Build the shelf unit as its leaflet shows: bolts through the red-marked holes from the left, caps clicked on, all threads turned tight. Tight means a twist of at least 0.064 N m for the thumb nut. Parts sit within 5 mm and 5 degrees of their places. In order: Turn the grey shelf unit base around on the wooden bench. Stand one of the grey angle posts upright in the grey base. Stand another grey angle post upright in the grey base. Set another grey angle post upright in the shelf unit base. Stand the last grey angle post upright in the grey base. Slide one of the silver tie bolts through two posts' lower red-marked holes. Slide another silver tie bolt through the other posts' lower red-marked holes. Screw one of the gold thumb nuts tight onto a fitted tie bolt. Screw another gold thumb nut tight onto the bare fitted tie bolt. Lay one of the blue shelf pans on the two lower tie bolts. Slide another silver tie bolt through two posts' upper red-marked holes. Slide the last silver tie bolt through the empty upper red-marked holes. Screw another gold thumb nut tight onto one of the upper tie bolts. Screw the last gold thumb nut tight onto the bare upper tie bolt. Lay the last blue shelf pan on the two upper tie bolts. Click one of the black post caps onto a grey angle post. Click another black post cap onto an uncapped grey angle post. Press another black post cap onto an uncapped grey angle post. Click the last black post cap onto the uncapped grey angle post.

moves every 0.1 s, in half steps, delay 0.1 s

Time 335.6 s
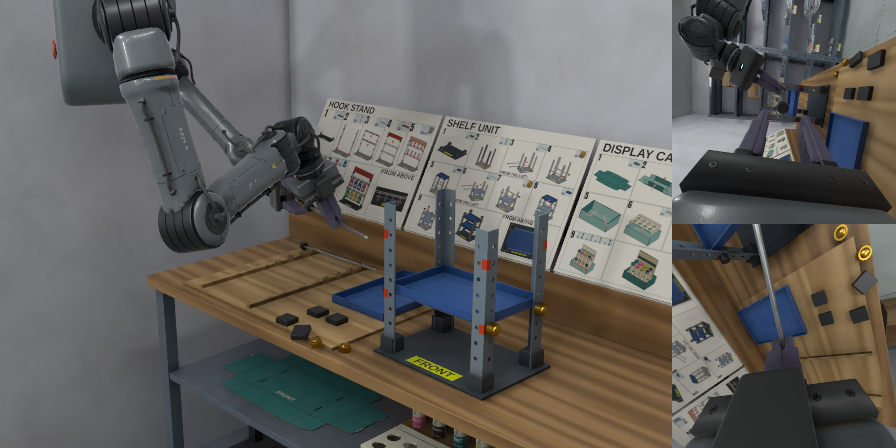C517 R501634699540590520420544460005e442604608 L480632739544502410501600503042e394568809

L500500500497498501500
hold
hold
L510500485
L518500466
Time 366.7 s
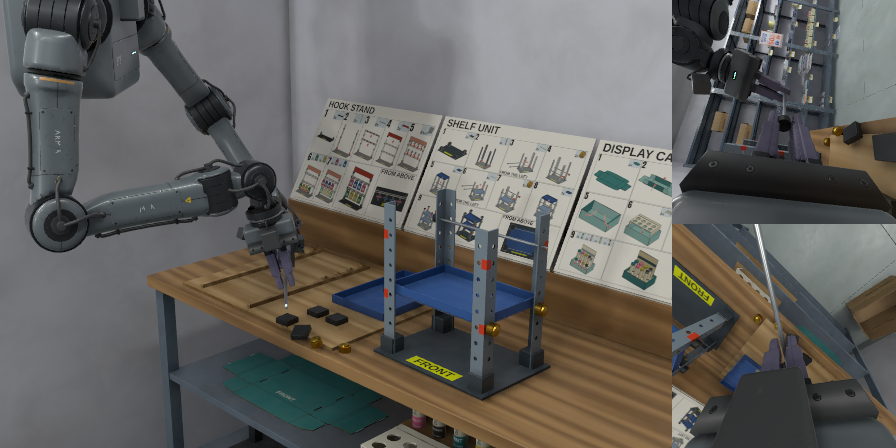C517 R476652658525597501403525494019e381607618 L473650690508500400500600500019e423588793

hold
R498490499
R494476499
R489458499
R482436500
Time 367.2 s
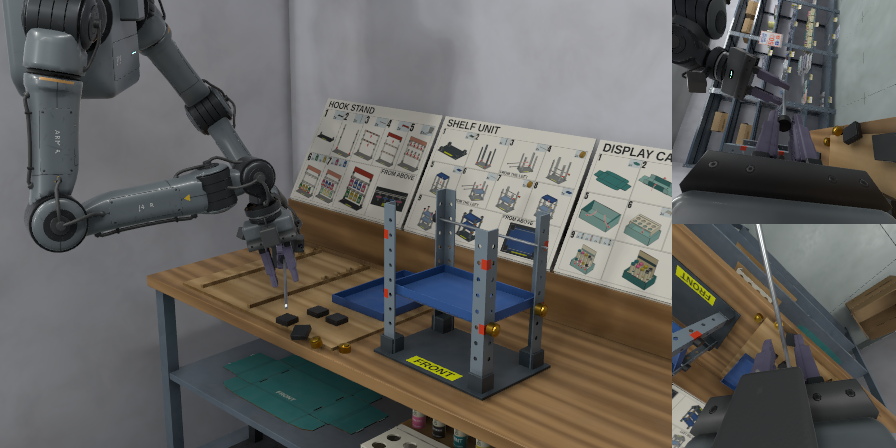C517 R475649658525597501404525494030e380606618 L473650690508500400500600500019e423588793

R482432500
R487450500e497502505
R494470499
hold
hold
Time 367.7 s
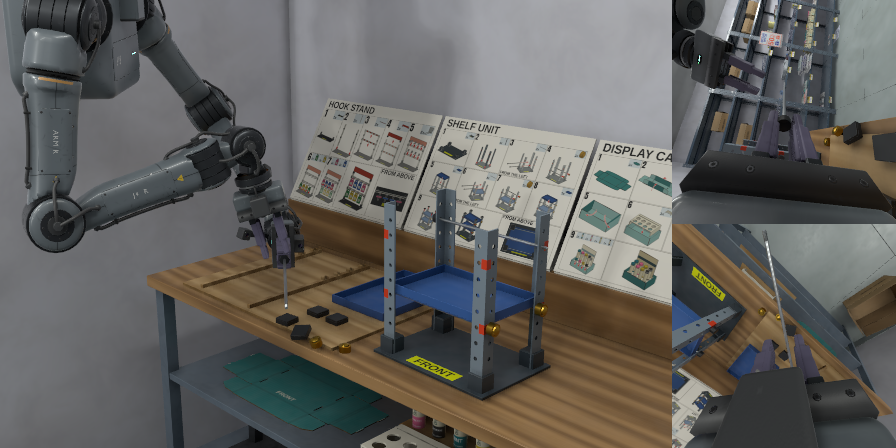C517 R471635658525597502404525494030e380607618 L473650690508500400500600500019e423588793

R500500500
hold
L502500505500498500500
L503500515504490502500
L507486533505482503500
L510462557506478506500e460472567
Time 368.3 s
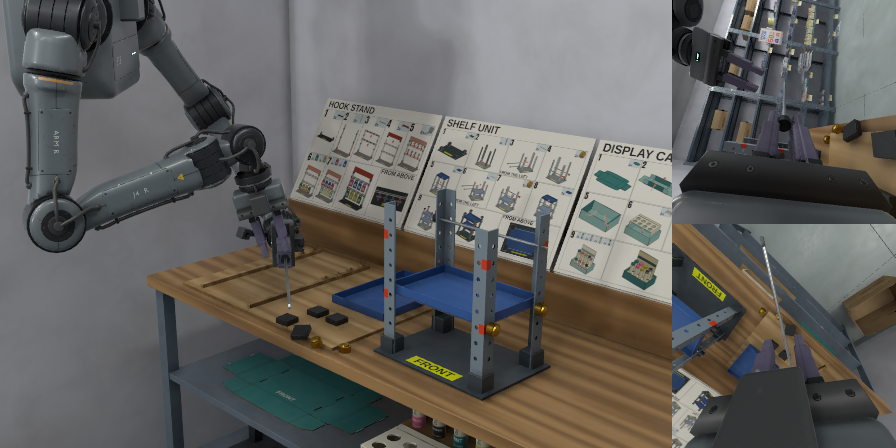C517 R472635658525597501403525494030e380607618 L474649692513502401499600502019e419588798

L516440572507476504500e455456580
L518428577505476503500e451450580
L515424578504476505500e453444577
L515420578505476503500
L518420577505478503500
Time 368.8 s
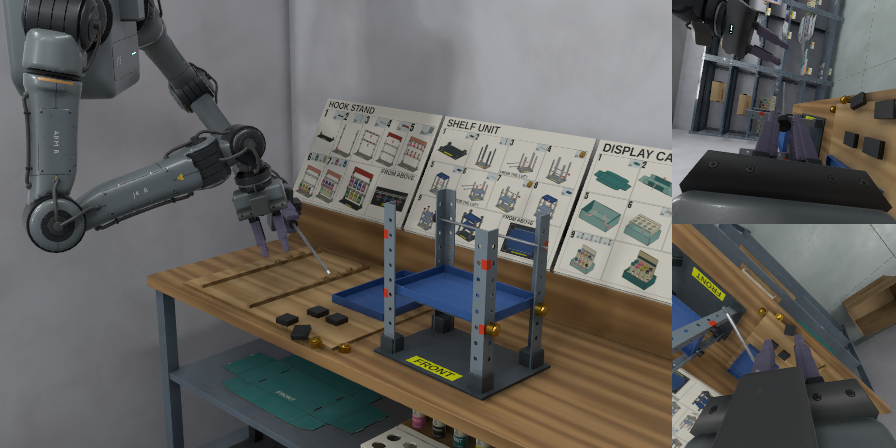C517 R471635658525597502403525494030e380607618 L477634710533509406494600508019e409576816

L519420576505478503500
L520432560505478503500
L522452536504480500500
L525476504503486499500
L528496472
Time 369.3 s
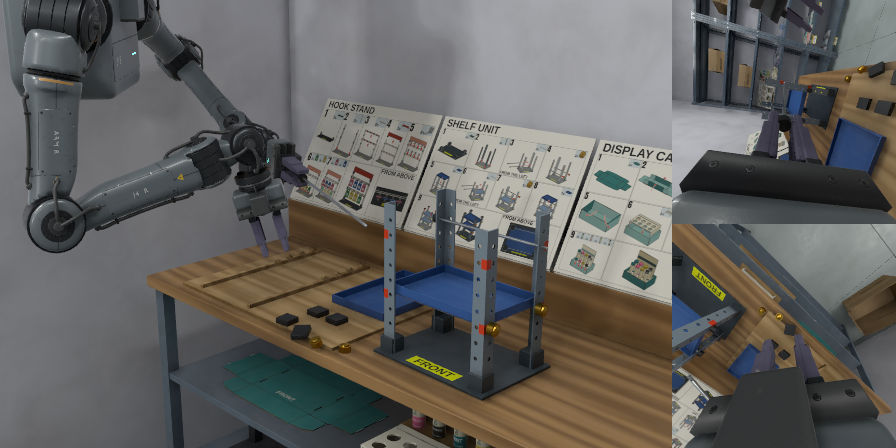C517 R471635658525597502403525494030e380607618 L483614728553516417489599513019e400560829

L530504457
L525506461498500499500
L515506476
hold
L501500498
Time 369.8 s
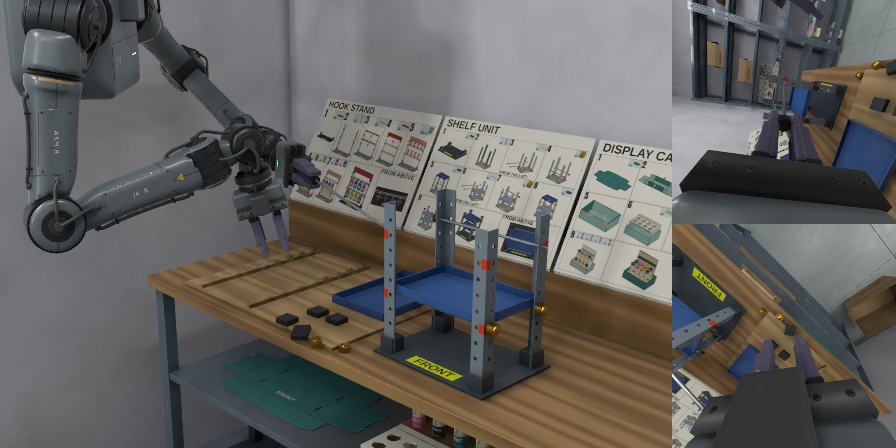C517 R471635658525597501403525493030e380607618 L489615719554516417489599512019e404567824

hold
hold
L504502497
L506504494
L506502492
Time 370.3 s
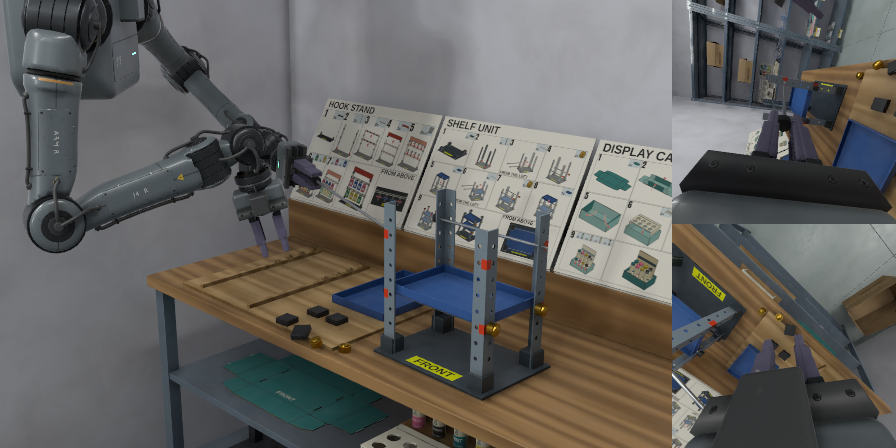C517 R471635658525597501403525494030e380607618 L490615719554516417489599512019e404567824

L506502492
L507502490
L506502489
L506502489
L505502491
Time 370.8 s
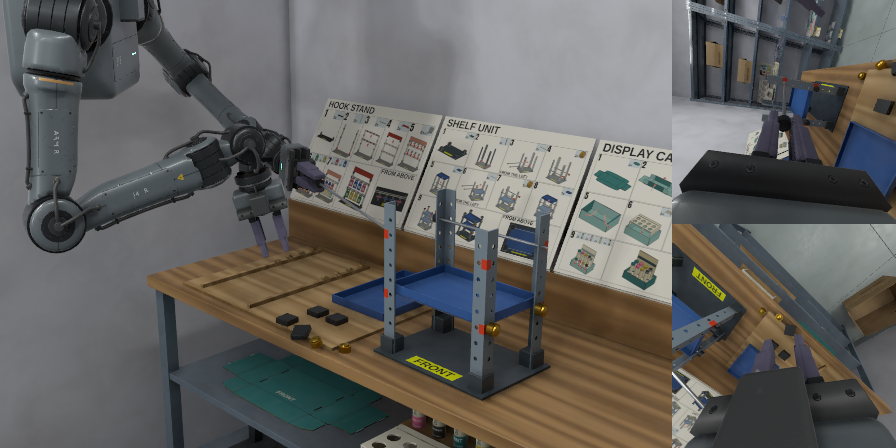C517 R471635658525597501403525494030e380607618 L492616716554516417489599512019e406570822

L505502491e510502494
L503504490
hold
hold
L500500500
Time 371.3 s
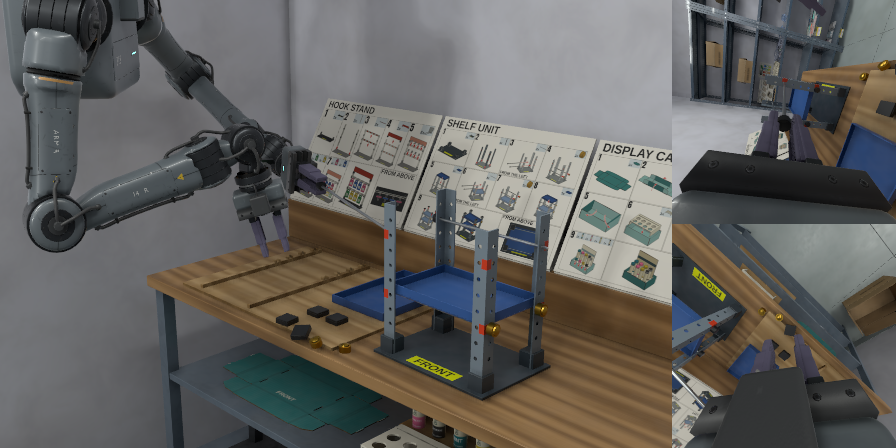C517 R472635658525597501403525493030e380606618 L492617714554515417490599512019e407571820

hold
hold
L503500495
L507502486
L518506471501500498500
L525510457499498497500
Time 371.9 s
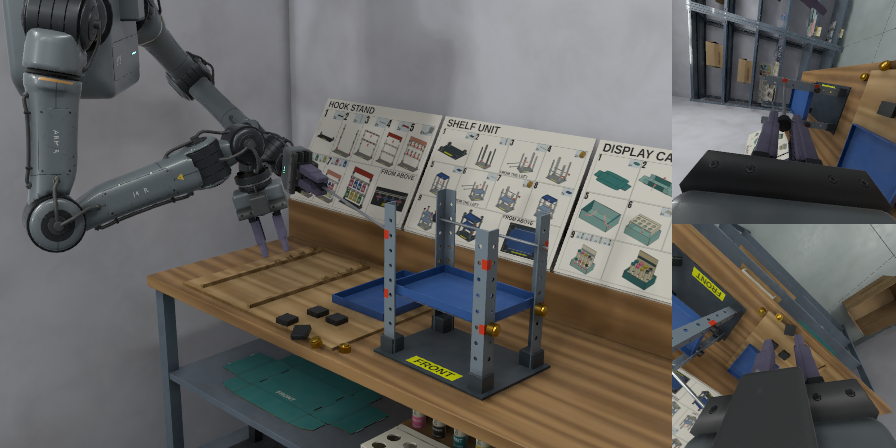C517 R471635658525597501403525494030e380606618 L494617712554516417490599512019e409573818

L533518443496496495500
L534524432494494494500
L535526426492490494500
L535524426490488493500e521554421
L538522427491490491500e523548417
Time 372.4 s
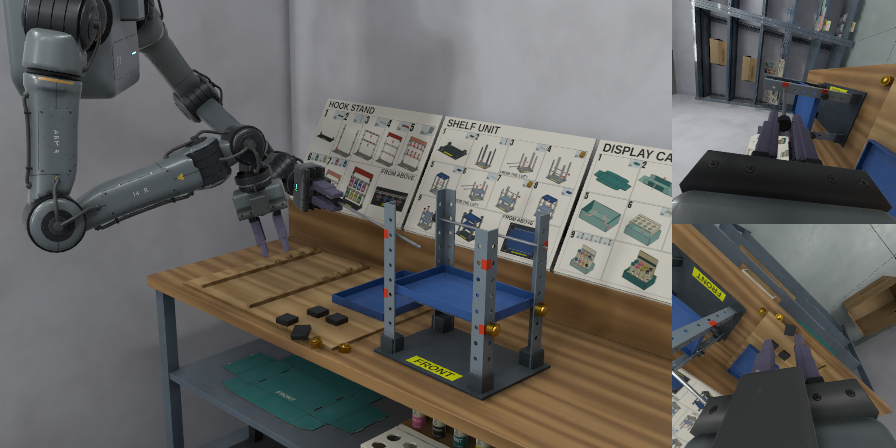C517 R471635658525597501403525494030e380606618 L503623694559508420494600506019e416588800

L543516428491490491500e525542414
L548510430492492494500
L549506433496494495500
L542502450499496497500
L529500466
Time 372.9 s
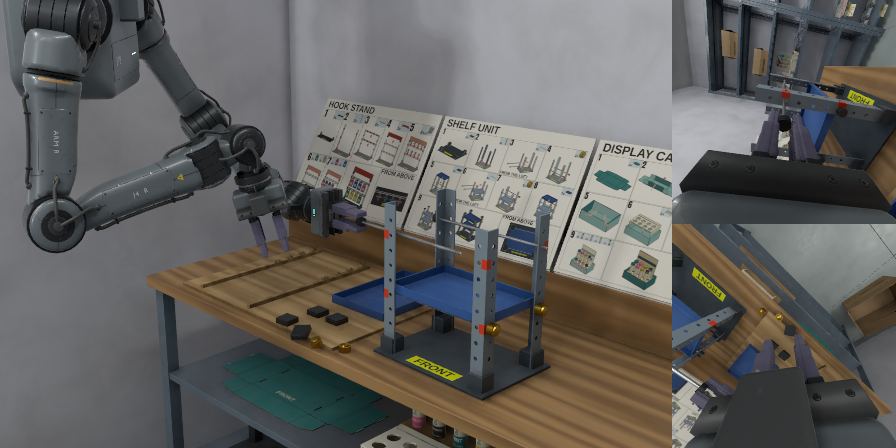C517 R472635658525597501403525494030e380607618 L515626675565499424501600499019e423595778

L516500483
hold
hold
hold
hold
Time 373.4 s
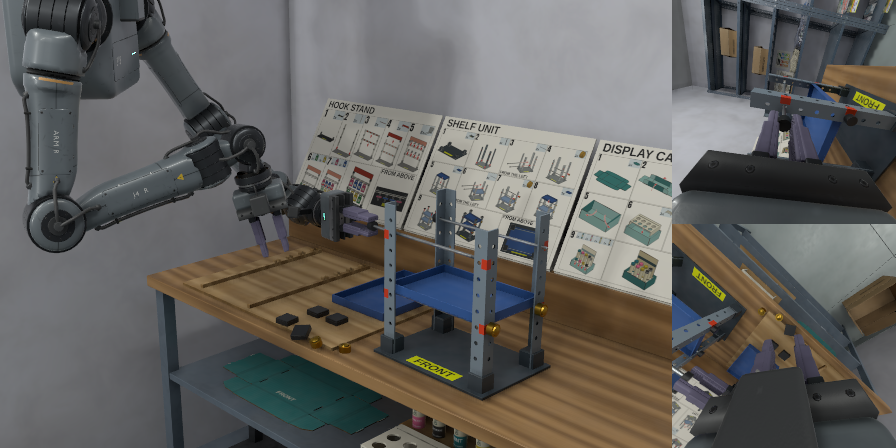C517 R471635658525597501403525494030e380607618 L518627672566500424500600500019e425595775

L506500492
L512500486
L515498481
L515500481
L513500484
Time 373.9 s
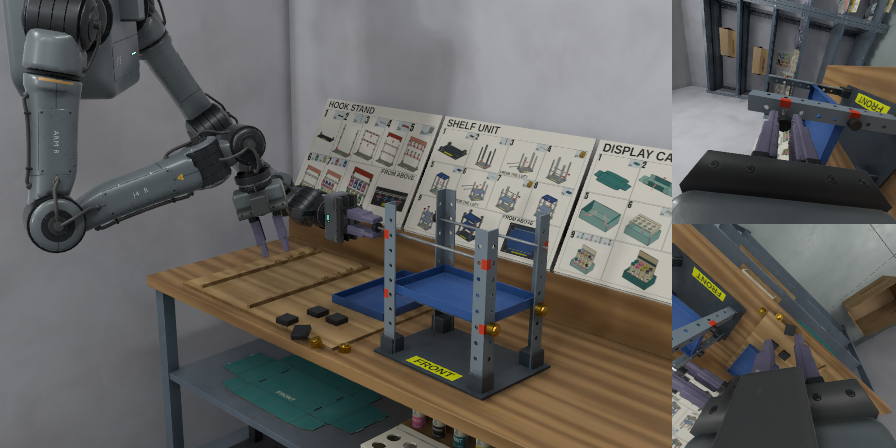C517 R471635658525597501403525494030e380607618 L521627668565499424501600500019e427595771

L511500488
L509500491
L509500491498500499500
L507498490
L507498490
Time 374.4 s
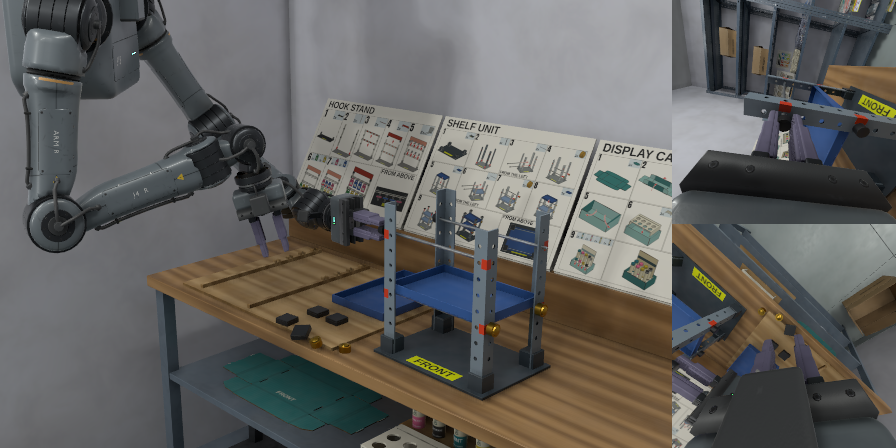C517 R471635658525597501403525494030e380607618 L524627665565499424501600499019e429595767

L509498491
L509500491
hold
hold
L500500500
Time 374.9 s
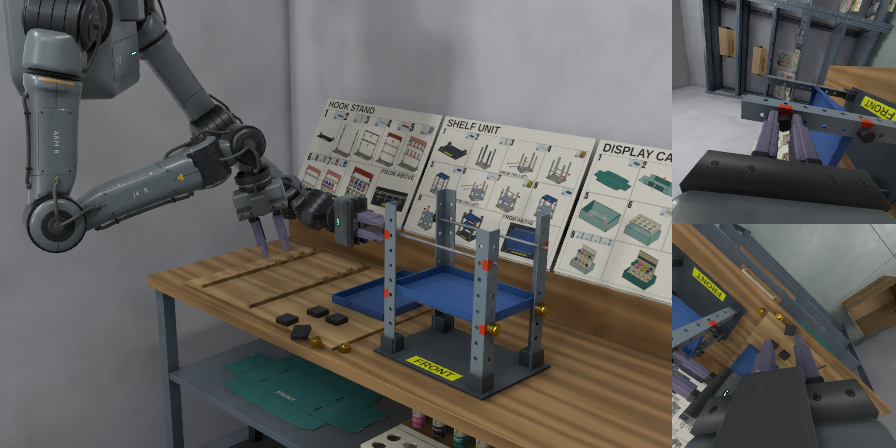C517 R471635658525597501403525493030e380607618 L525627663565499424501600499019e430595765

hold
hold
L502498496
L506500494
hold
hold
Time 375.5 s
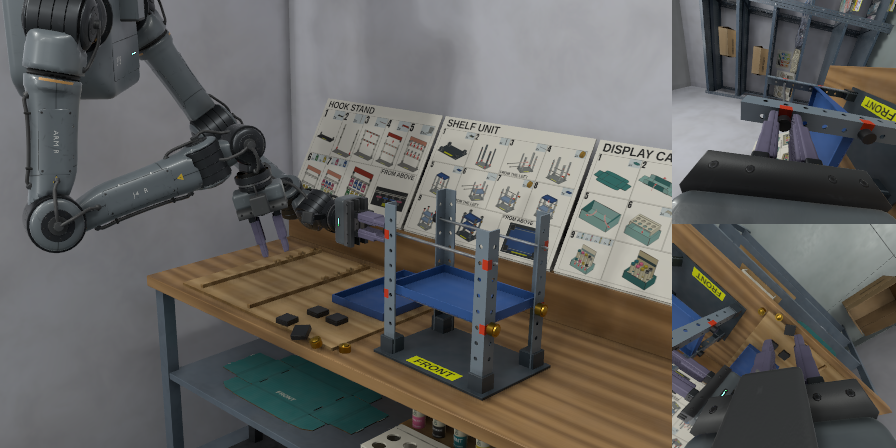C517 R471635658525597501403525494030e380607618 L526627662566499424501600499019e431595763

L500498500
hold
hold
hold
L500500500501500498515
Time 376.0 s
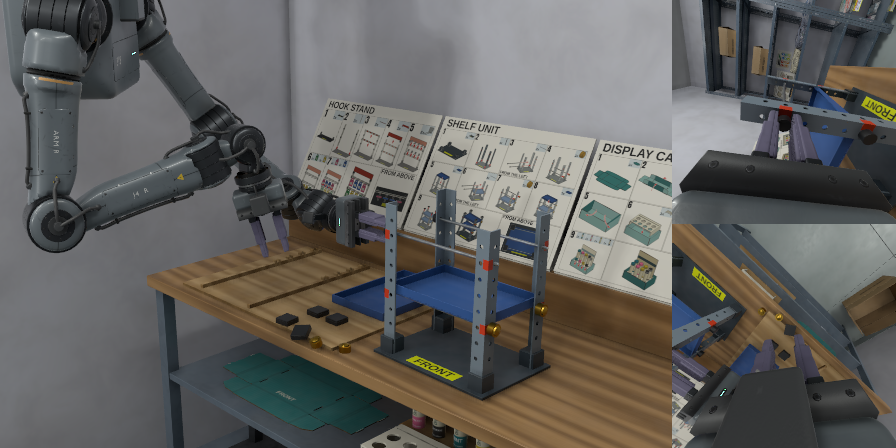C517 R471635658525597501403525494030e380607618 L526627662566499424501600499019e431595763

hold
hold
hold
hold
hold
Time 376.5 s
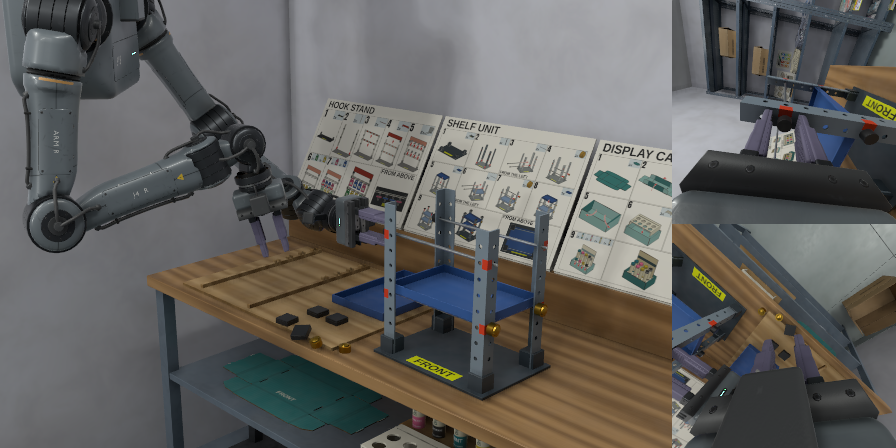C517 R471635658525597501403525494030e380607618 L526627662565499424501600500034e431595763

L495500504
L488500514
L476500528e486500535
L465500540e477502551
L465500540e476502550
L472502532
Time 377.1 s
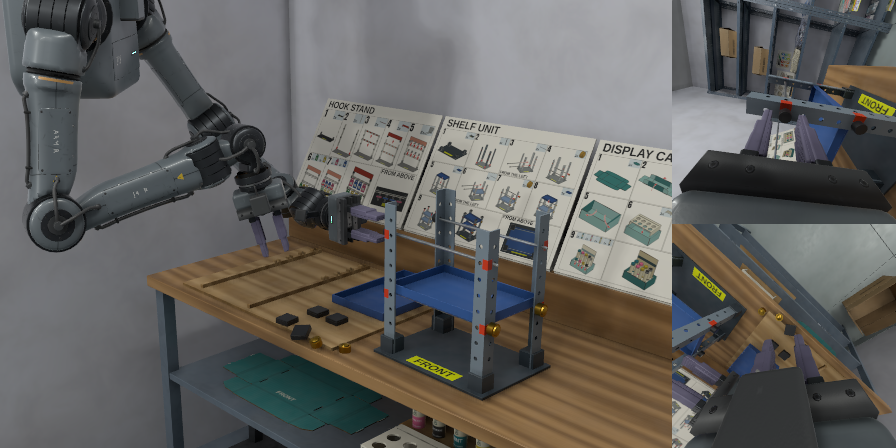C517 R472635658525597502403525494030e380606618 L521626668566499425501600500034e427595771

L483500518
hold
hold
hold
R497508501499494497500
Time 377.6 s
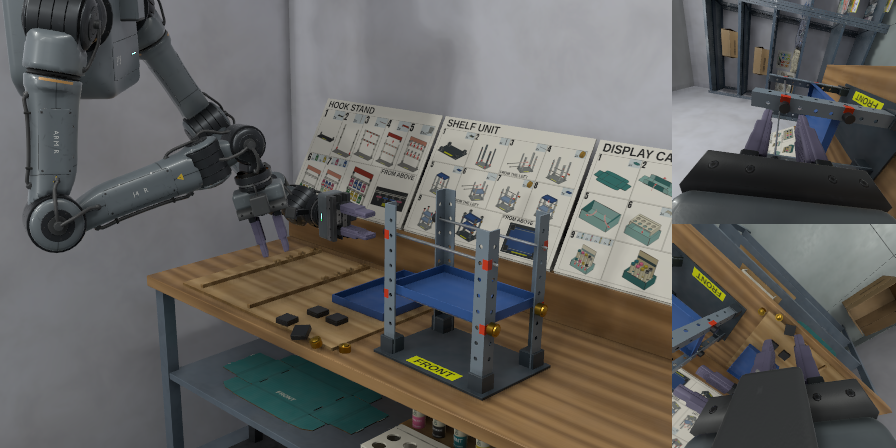C517 R471635658525597501403525494030e380607618 L517627673565499424501600500034e424595776

R496518503498484495500
R495532502493470492500
R494544503489456487505
R494554503484448487500
R495556504482446486500
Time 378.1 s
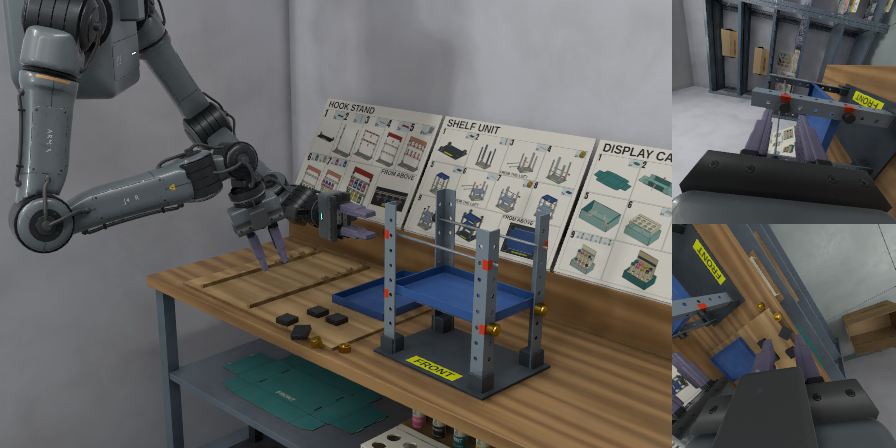C517 R470643659532595503411531466030e376605613 L517627673565499424501600500034e424595776

R502554505482444486500
R505552507483444489500
R509548509482444491500
R511546508481444492500
R514542507483444493500e550484470
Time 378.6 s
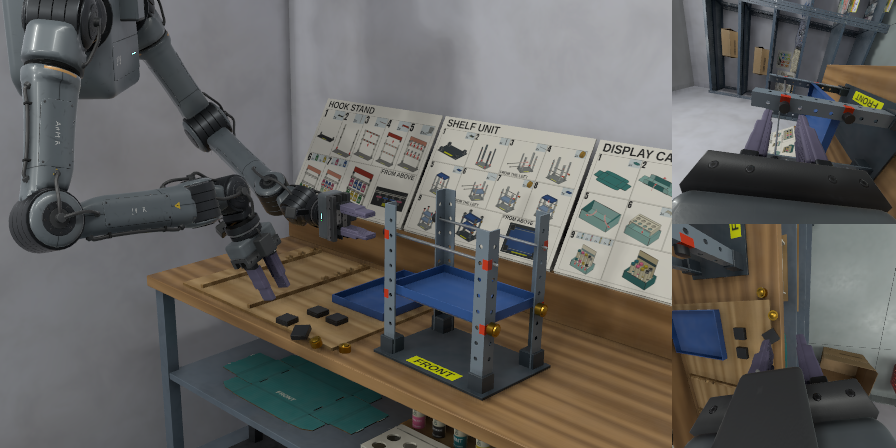C517 R471658660540591506446529421035e385600594 L517627673566499424501600500034e424595776

R517538511483444493500
R522534509483444493500
R524530510484444496500
R527526510486442497500
R530522511486442497500
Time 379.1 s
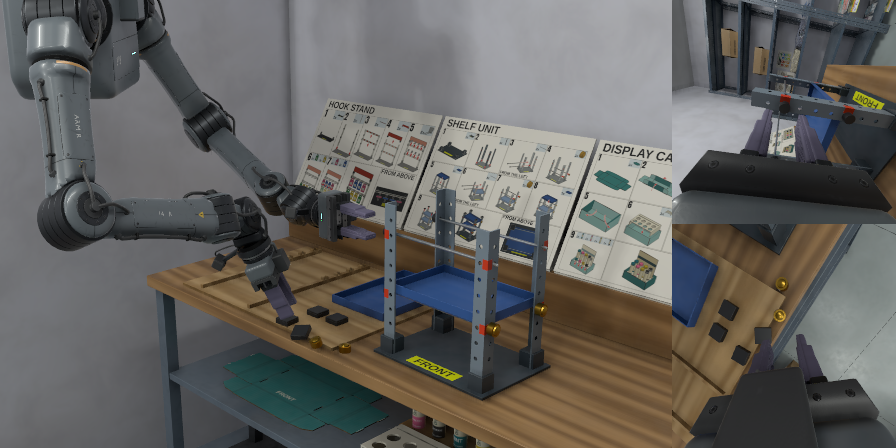C517 R478668663540591514504514401035e401596589 L517627673566499424501600500034e424595776

R531518510487442495500
R535512512488442496500
R536508510490442497500e559484504
R535506512493442496500e557480503
R526508507492448494500
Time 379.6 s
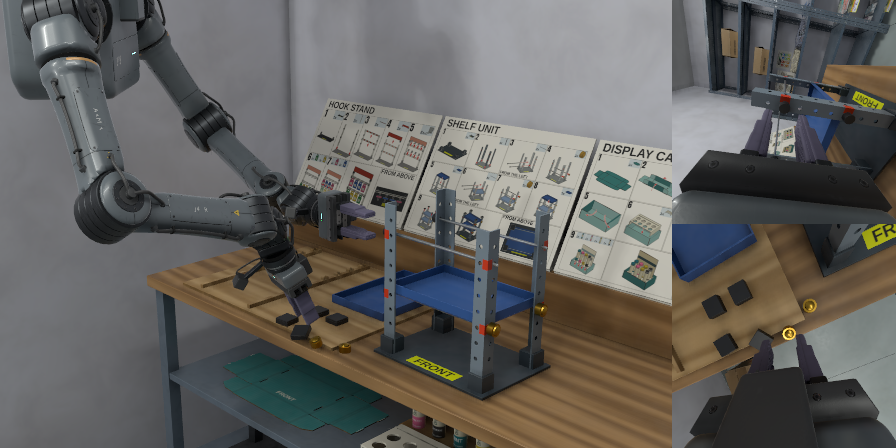C517 R487672666534591524552503415035e413593590 L517627673566499424501600500034e424595776

R516514504494458494500
R508526502497478496500
R504532502498494499500
R499522502
hold
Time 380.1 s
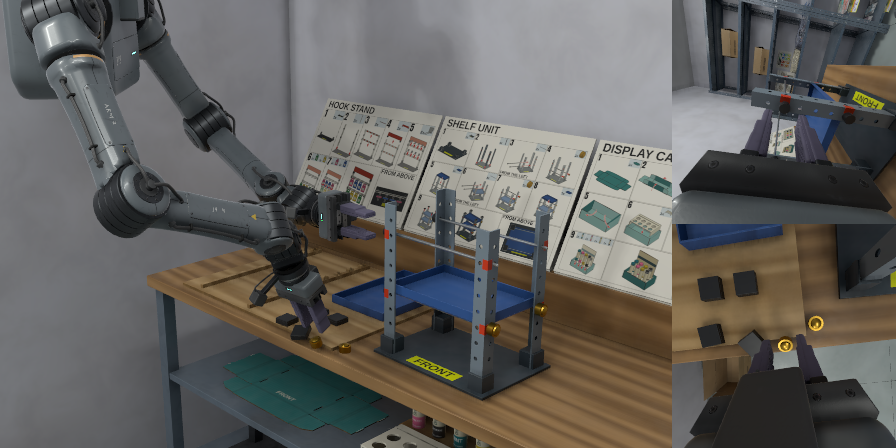C517 R490678667530591528572498430035e420591592 L517627673566499424501600500034e424595776

hold
hold
R498512499502500501500
R499524497502498501500
R498530499502498501500
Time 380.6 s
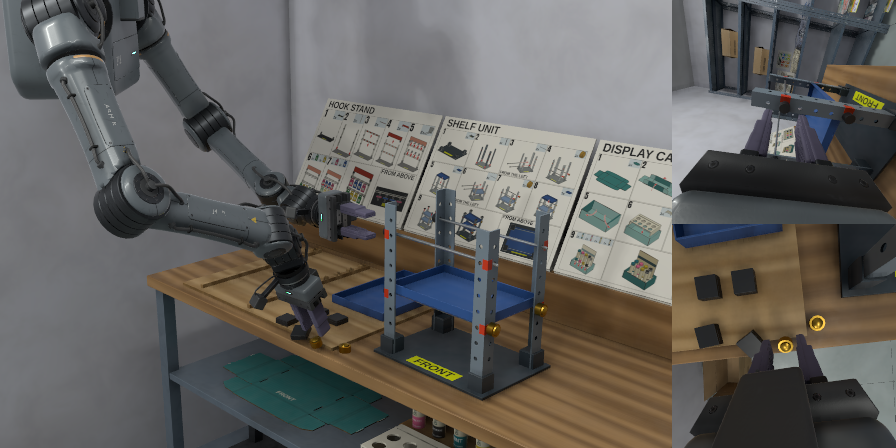C517 R490680667530591529572499431035e420591592 L517627673565499424501600500034e424595776

R498530499
R498526499
R500522500
R500512500
hold
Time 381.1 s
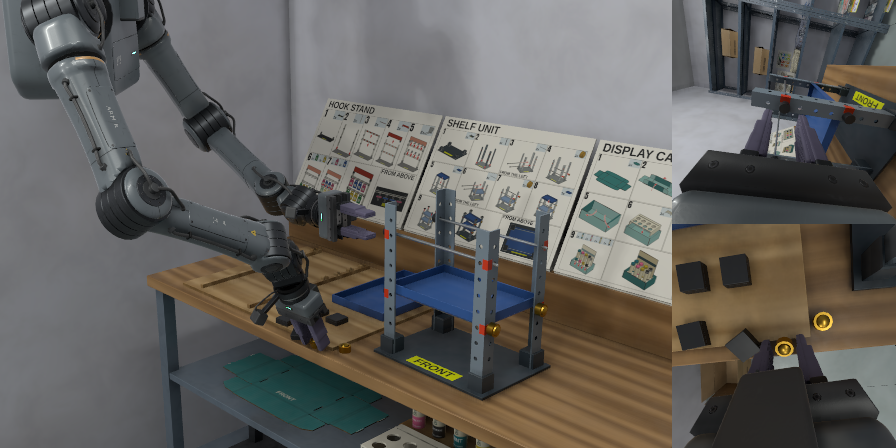C517 R490687667529591529572499431035e420593595 L517627673566499424501600500034e424595776

hold
R500500500500500500465
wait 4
R500500500
hold
hold
R500484500 L492488507498504504500
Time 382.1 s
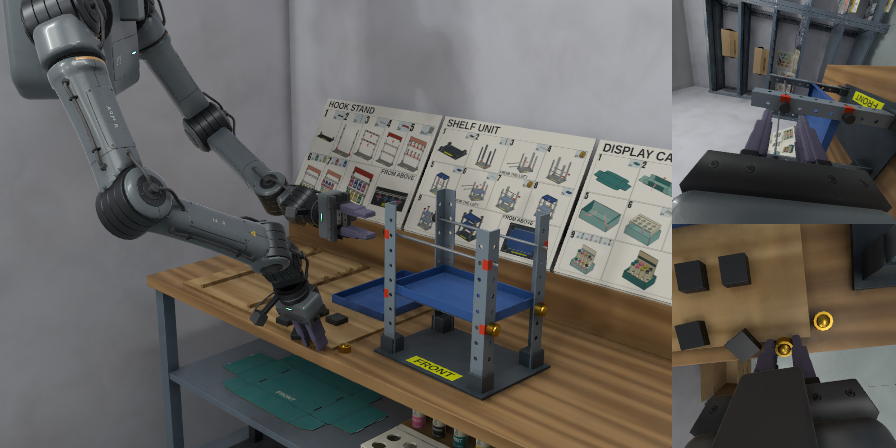C517 R490687667529591530572499431024e420593595 L517627673565499424501600500034e424595776

R500464500 L480478517494510506503
R500444500502498501500 L457476538494514508500
R498436495505494498500 L434480556493518510500
R491450475513476493500 L421488569493520510500
R481470451518458487500 L414494572493522510500e461462590
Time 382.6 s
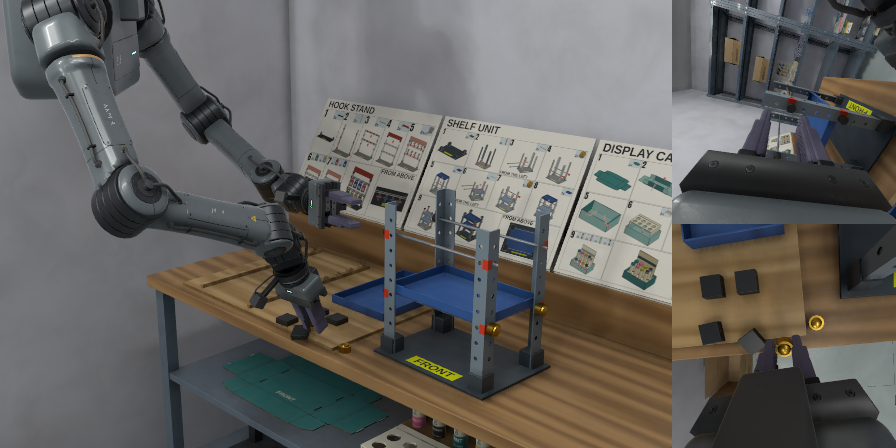C517 R489676666529590532574500432024e419590590 L508622681558499418495600496037e420592789

R471476430519450481500 L412498573492522511500e461456586
R469474422521448477500 L411500575492520511500e457456577
R463470420520450475500 L410504572494520511500e456454570
R462466417520452470500 L408506571494520511500e460452563
R461464420521454468500 L408506571494520511500
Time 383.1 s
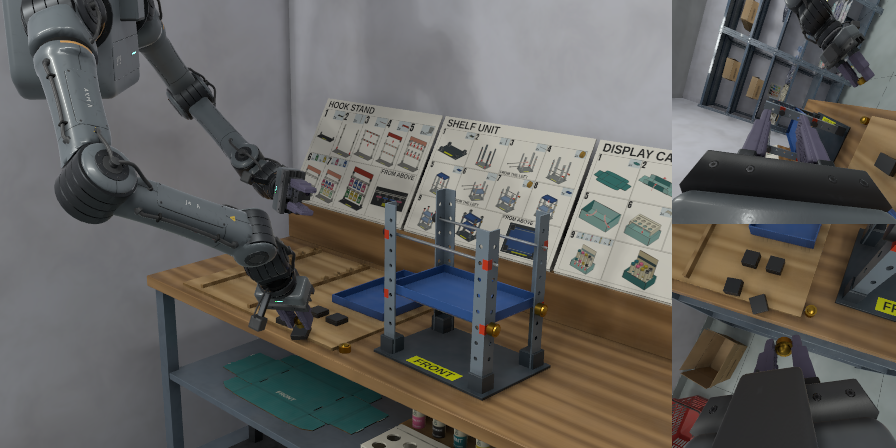C517 R481666646524575561596490475024e409574566 L481622703540500408482598492037e406578815

R460462422520456466500 L407508569494520511500
R458460426520458463500 L410510563494520511500
R458458430521460461500 L416510555496518512500
R457456436521462459500 L437508542497514510500
R456454443521464457500 L459506526497510505500
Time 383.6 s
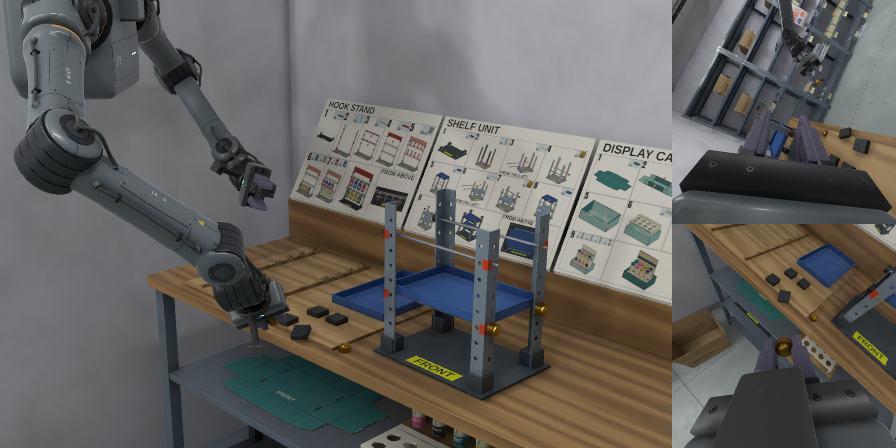C517 R469655625517554582590457510024e403560556 L457624720524500403469595492037e397565826

R457454448522466455500 L481504510499506502500
R455452456522468455500
R458454469521472457500
R462458478520476458500 L500500500
R473470488515482467500
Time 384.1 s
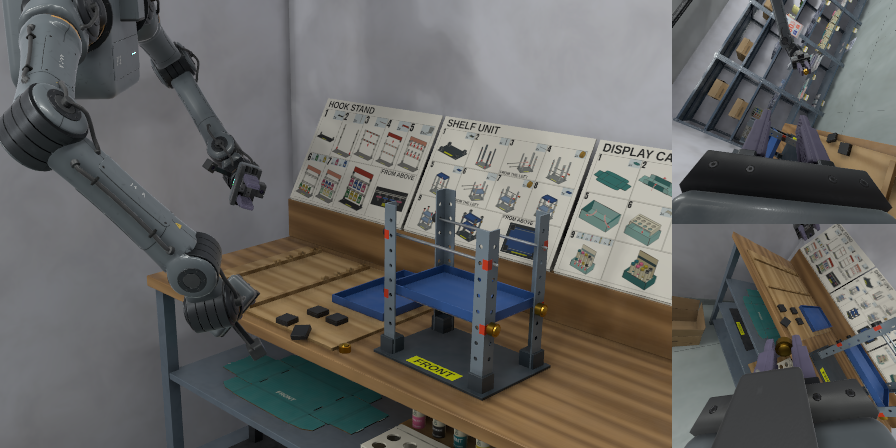C517 R458643614509534594562425521024e401554552 L453624723520500402468594493037e397564827

R482480495509488480500
R489490499505494491500
hold
hold
hold
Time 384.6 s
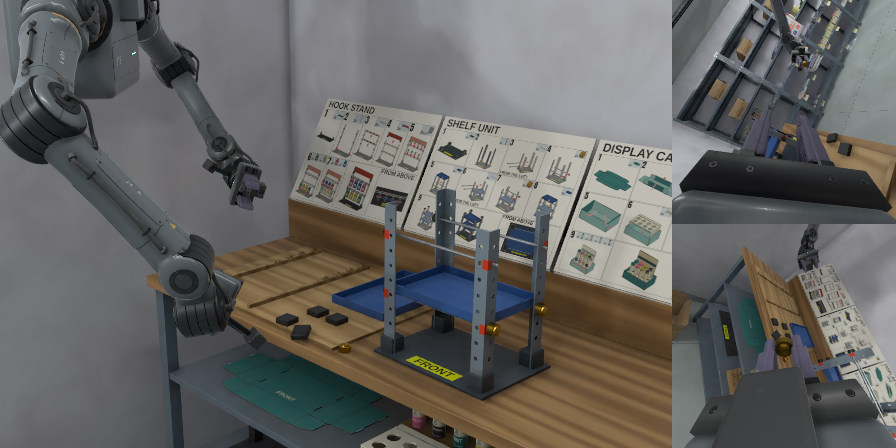C517 R453638612505525597546413520024e401552551 L453624723520500402468594493037e397564827

B502499501
B505496504
B510491509
B515485514
B521481518
